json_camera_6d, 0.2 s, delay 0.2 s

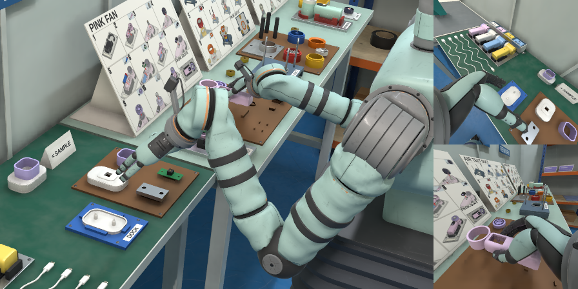R 29 -138 1923, -76 38 53, 36 -44 83, 30, tips 13 17 104, 20 60 105, 6 60 105. L -145 23 1378, -32 19 93, 69 -63 36, 81, tips 13 10 103, 18 -89 104, 3 -90 105. Base. Camera 897, 10 -86 -50
{"right": {"position": [0.029, -0.138, 1.923], "rotation": [-0.547, -0.814, -0.195, 0.357, -0.437, 0.826], "gripper": 0.030, "thumb": [0.013, 0.017, 0.104], "index": [0.020, 0.060, 0.105], "middle": [0.006, 0.060, 0.105]}, "left": {"position": [-0.145, 0.023, 1.378], "rotation": [-0.654, -0.753, -0.073, 0.685, -0.631, 0.363], "gripper": 0.081, "thumb": [0.013, 0.010, 0.103], "index": [0.018, -0.089, 0.104], "middle": [0.003, -0.090, 0.105]}, "base": [0.000, 0.000, 0.000]}

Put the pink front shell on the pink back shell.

{"right": {"position": [0.015, -0.126, 1.838], "rotation": [-0.550, -0.811, -0.198, 0.349, -0.439, 0.828], "gripper": 0.016, "thumb": [0.014, 0.030, 0.101], "index": [0.019, 0.051, 0.103], "middle": [0.005, 0.053, 0.103]}, "left": {"position": [-0.146, 0.023, 1.377], "rotation": [-0.655, -0.753, -0.073, 0.685, -0.631, 0.364], "gripper": 0.081, "thumb": [0.013, 0.010, 0.103], "index": [0.018, -0.089, 0.104], "middle": [0.003, -0.090, 0.105]}, "base": [0.000, 0.000, 0.000]}
